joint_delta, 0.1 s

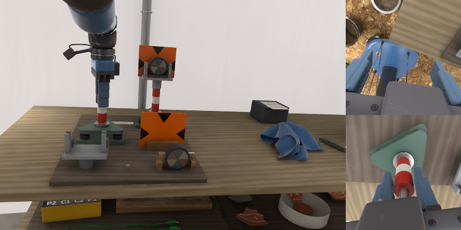R joints 13 45 41 0 -86 76, 663 -352 132, 0 0 -100, -100 -2 0, 34. L joints -30 31 84 0 -115 30, 530 -45 225, 0 0 -100, 0 -100 0, 94. Torso joints 818. Base. Camera -124 -232 348, 87 -39 -30, -38 -92 8

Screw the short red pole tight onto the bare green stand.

R500502496500501225500 B500500500
